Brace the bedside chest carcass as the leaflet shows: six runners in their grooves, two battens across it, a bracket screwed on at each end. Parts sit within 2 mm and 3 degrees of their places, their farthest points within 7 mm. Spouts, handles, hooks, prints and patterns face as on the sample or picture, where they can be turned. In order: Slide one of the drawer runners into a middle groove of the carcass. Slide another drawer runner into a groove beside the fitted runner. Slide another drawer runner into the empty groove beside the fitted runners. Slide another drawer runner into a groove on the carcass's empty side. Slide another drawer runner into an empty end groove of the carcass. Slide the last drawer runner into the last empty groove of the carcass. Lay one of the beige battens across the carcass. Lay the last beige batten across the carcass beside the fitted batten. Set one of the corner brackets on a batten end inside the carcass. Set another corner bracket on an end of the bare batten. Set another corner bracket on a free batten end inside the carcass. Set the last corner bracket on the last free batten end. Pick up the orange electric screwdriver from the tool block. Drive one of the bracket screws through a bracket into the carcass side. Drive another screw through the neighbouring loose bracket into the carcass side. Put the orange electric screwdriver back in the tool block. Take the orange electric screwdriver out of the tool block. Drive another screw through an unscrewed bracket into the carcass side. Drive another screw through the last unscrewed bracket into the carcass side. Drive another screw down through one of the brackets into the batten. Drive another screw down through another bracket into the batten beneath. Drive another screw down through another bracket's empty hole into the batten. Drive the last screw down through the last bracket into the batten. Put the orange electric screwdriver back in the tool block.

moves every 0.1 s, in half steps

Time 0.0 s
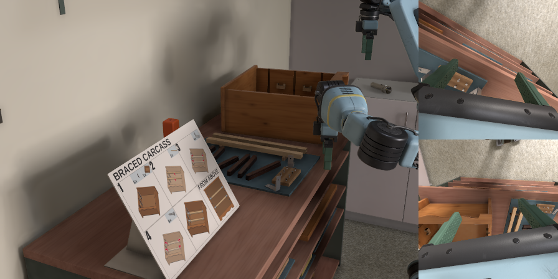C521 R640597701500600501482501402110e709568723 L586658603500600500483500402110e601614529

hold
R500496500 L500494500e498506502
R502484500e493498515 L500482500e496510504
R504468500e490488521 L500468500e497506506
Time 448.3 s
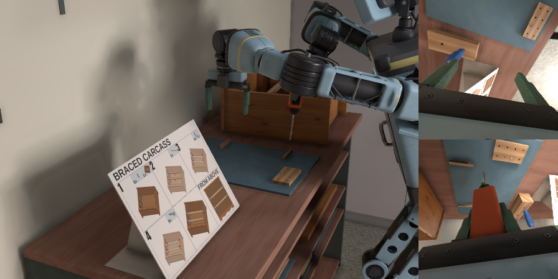C521 R567620661457590508486502401042e602565730 L511623622499600499592501460110e557578561

R509444620498524496500e583498589
R509442620498524496500e586502578
R507440618498524496500e583508568
R507442620500524496500e580512559
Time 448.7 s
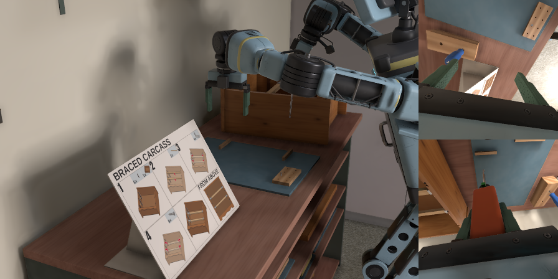C521 R569607688462592513468500405042e621566748 L511623621499600499592500460110e557578561

R507440620500524498500e577512549
R507444620498524498500e572516541
R508450624500524498500e567514534
R508464626500524498500e561522530
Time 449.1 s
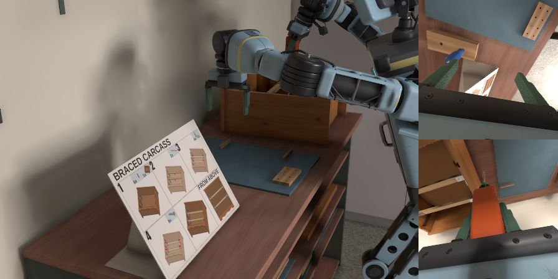C521 R571596714466592518452500412042e637570758 L511623621499600499592500460110e557578561

R508476630500524498500e557528527
R509490632500526498500e555532525
R509498634502526500500
R509504634502524500500
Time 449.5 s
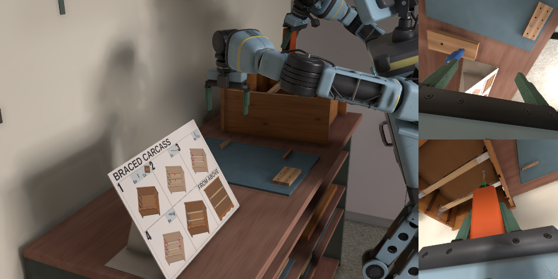C521 R574595743471593523436500423042e649577763 L511623622499600499592501460110e557578561

R509510634502524500500
R509510634502526500500
R509510634502526500500
R509508636502524500500e516508502
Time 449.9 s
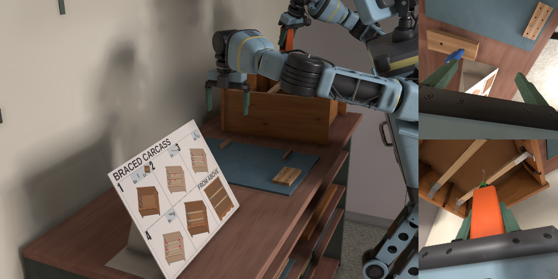C521 R576597772476593528423500436042e656583766 L511623622499600499592500460110e557578561

R509508636502524500500
R509508634504524502500
R509510634504524502500
R509510632504524502500
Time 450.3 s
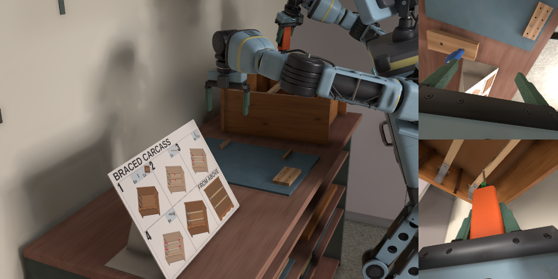C521 R578600801481593532413499451042e656584766 L511623622499600499592500460110e557578561

R507516620504522502500
R506522604504520500500
R505526576504514500500
R503528548504508500500
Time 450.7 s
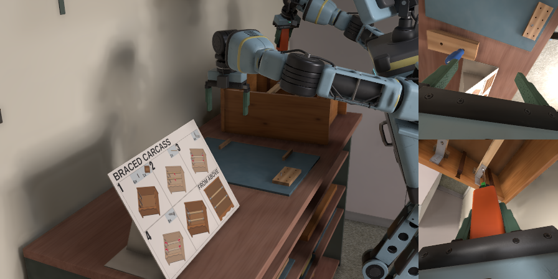C521 R580606821485592536407500463042e650583765 L511623622499600499592500460110e557578561

R500524524
R499518506502502500500
hold
hold
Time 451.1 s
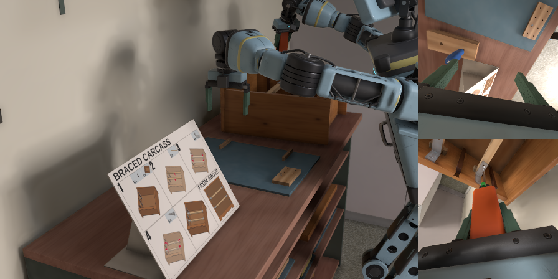C521 R579609823486592537407500464042e649585765 L511623622499600499592500460110e557578561

R500498498
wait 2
R500502498
R499504494e508498503
R501508492e510500503
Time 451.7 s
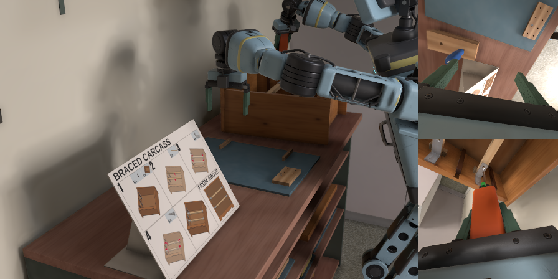C521 R579610822486592537407500464042e650585765 L511623622499600499592500460110e557578561

R501508494e506504501
R500510496e504506504
R498506498e504502502
R500502498e500500500
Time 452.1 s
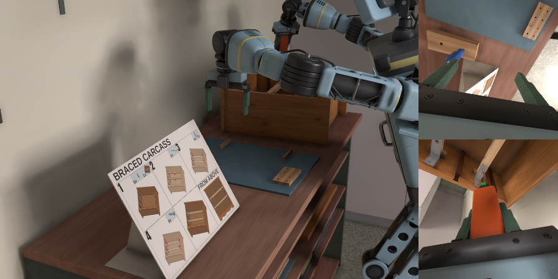C521 R579612822486592537407500464042e651585765 L511623622499600499592500460110e557578561

Re500500500
hold
hold
R500500500
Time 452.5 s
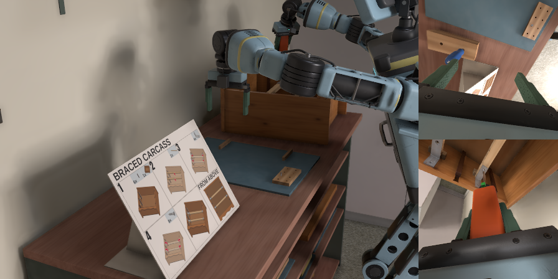C521 R579613822486592537407500464042e651586765 L511623622499600499592500460110e557578561

R500502502
R500504502
R500504502
R500504500
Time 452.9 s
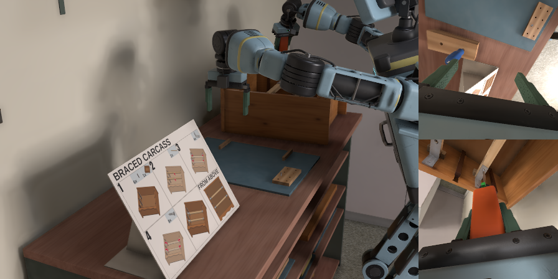C521 R579614822486592537407500464042e651586765 L511623622499600499592500460110e557578561

R500502500
R500500500
hold
hold
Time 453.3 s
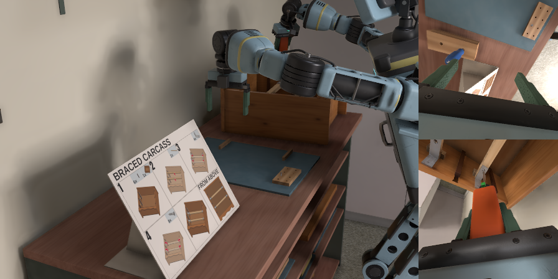C521 R579614822486592537407500464042e651586766 L511623621499600499592500460110e557578561

hold
R500502500
R500504500
R500506500
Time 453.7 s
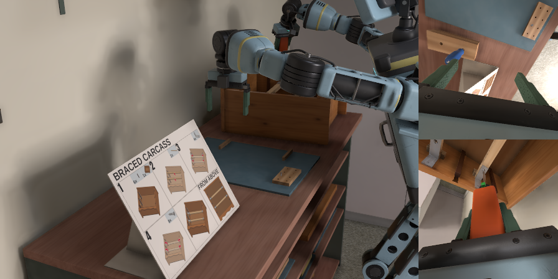C521 R579614822486592537407500464042e651586766 L511623621499600499592500460110e557578561

R500508500
hold
R500508502
hold
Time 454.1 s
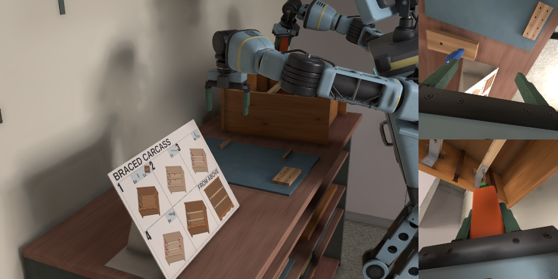C521 R579614822486591538407500464042e652586766 L511623621499600499592500460110e557578561

hold
hold
hold
hold
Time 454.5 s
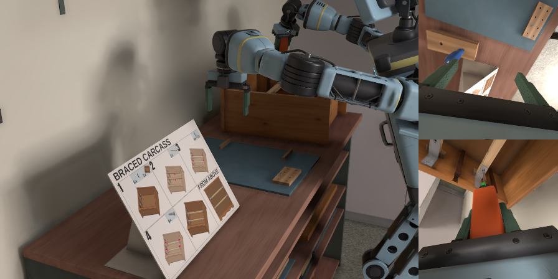C521 R579614822486591538407500463042e651586766 L511623621499600499592500460110e557578561

hold
hold
R500508500
hold
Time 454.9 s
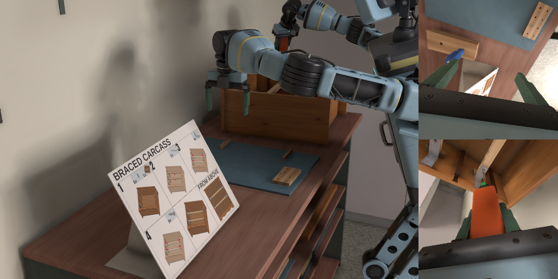C521 R579614822486591538407501463042e652586766 L511623621499600499592500460110e557578561

R500510502
hold
R500512502
hold
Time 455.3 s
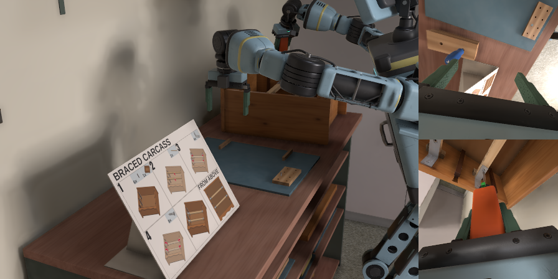C521 R579614822486591538407501463042e652586766 L511623621499600499592500460110e557578561

hold
hold
hold
hold
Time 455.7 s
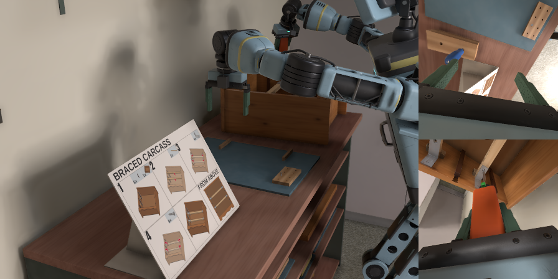C521 R579615822486591538407501463042e652586766 L511623621499600499592500460110e557578561

hold
hold
R500514502
R500518502
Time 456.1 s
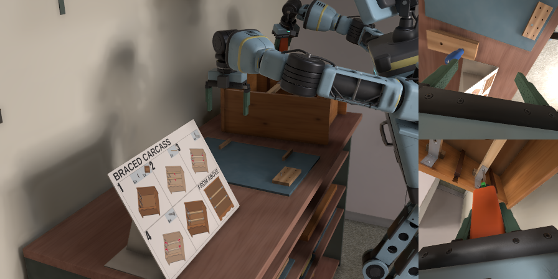C521 R579615822486591538407501463042e652586766 L511623621499600499592500460110e557578561

R500522502
R500528504496502500500
R500528504
R500530504
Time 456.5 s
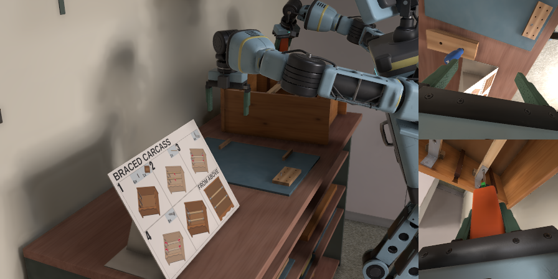C521 R579615822485591539407500464042e652587766 L511623621499600499592501460110e557578561

hold
R499530506
R499530506
R498530504
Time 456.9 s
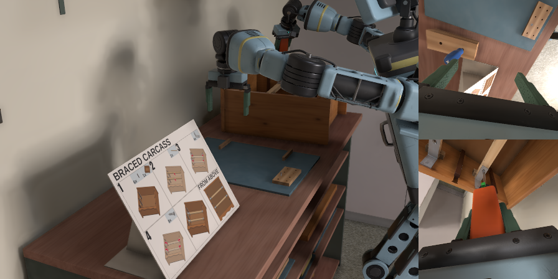C521 R579615822485591539407501463042e652587766 L511623621499600499592500460110e557578561

R500532504
hold
R501532506
R499532506
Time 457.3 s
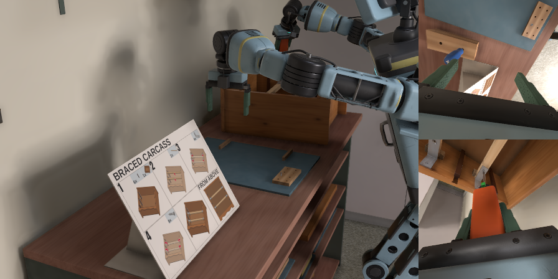C521 R579616822485591539407501463042e652587766 L511623621499600499592501460110e557578561

hold
R499532506
hold
R501532506
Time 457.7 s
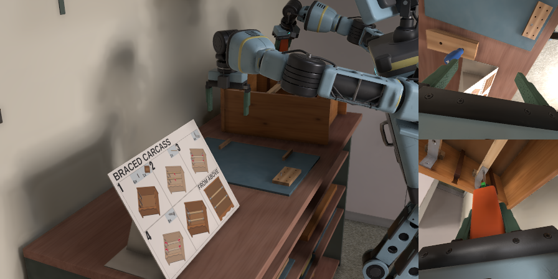C521 R579616822485591539407501463042e652587766 L511623621499600499592501460110e557578561

R500532504
R500534504
R499534506
hold
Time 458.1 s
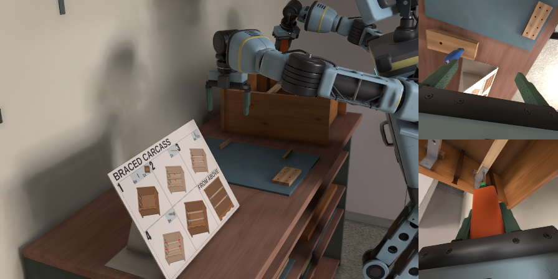C521 R579616822485591539407501463042e653588766 L511623621499600499592501460110e557578561

hold
hold
R501532506
hold
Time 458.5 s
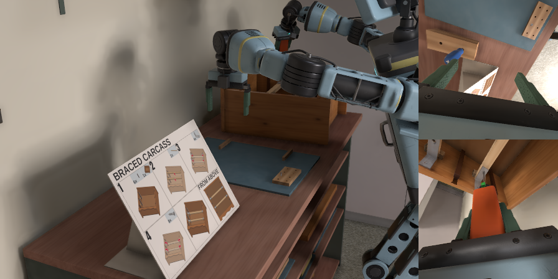C521 R579617822485591539407501462042e653588766 L511623621499600499592501460110e557578561

hold
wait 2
R501514506
R500498504
R500496502
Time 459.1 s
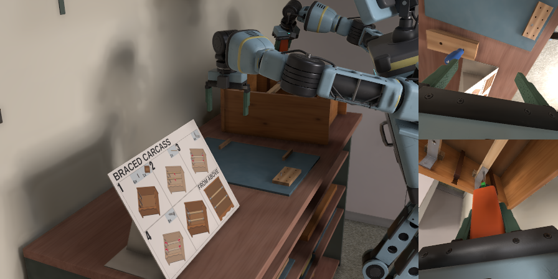C521 R579617822485592538407500464042e652587766 L511623621499600499592500460110e557578561

R500496498
R500492498
R500486498
R500476496
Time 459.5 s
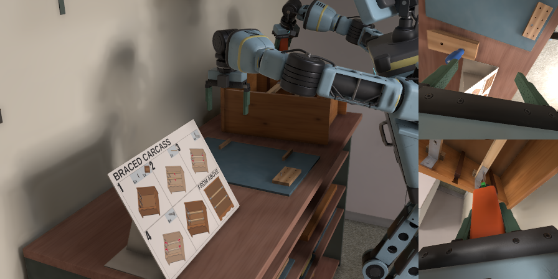C521 R579615822486592537407500464042e651587766 L511623621499600499592501460110e557578561

R497466492500498500500
R496456474500494498500
R493452452498492498500
R489458423498486498500
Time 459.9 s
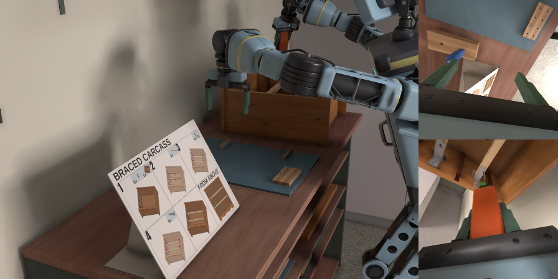C521 R578606817485592536408500461042e651584765 L511623622499600499592500460110e557578561

R484464397498482496500e514490499
R482472379495478494500e508490499
R482474371493476495500e502490498
R482476369495476494500e496488496
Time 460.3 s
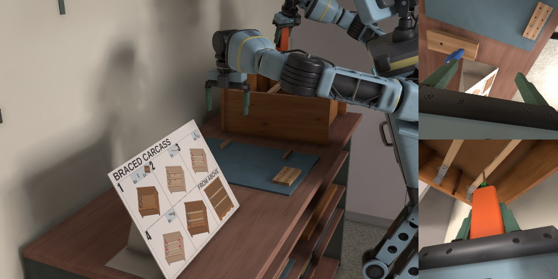C521 R575599792482593531415502447042e653582765 L511623621499600499592500460110e557578561

R479476367496476496500e489484495
R481478367496476496500e477480492
R481476367496476496500e469476489
R481478367496476496500e462472485
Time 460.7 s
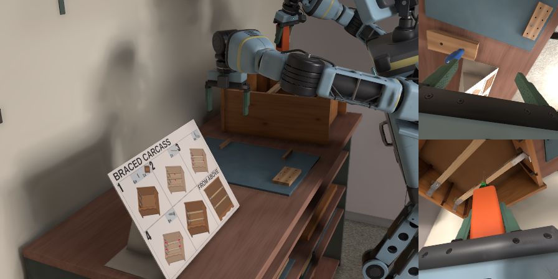C521 R571594763480594526426503432042e649578763 L511623622499600499592500460110e557578561

R479474367496476496500e460466482
R481480367496476496500e456466478
R481488367496476496500e452472476
R480498369496476498500e449476475
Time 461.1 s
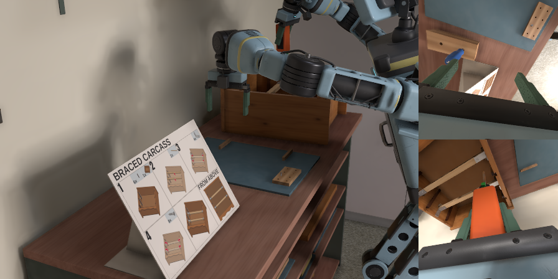C521 R567590735478595520440503420042e639571759 L511623621499600499592500460110e557578561

R480510369496474498500e449474471
R482530371496474498500e447480469
R484542375496476500500
R482552379496476500500
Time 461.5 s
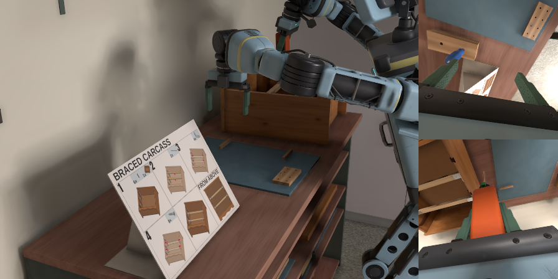C521 R563595707474596514456502410042e628567752 L511623621499600499592500460110e557578561

R482560379496476500500
R482560379498476500500e436500458
R483560381498476500500e431500446
R484562379498476500500e428506441
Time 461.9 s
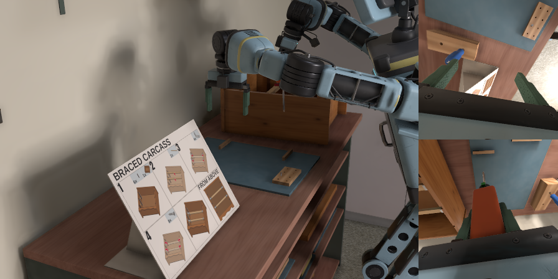C521 R559608681472596509473501404042e613567742 L511623621499600499592500460110e557578561

R484562379496474502500e430510436
R483562381496474502500e433514430
R483558381498476502500
R483560383498478502500
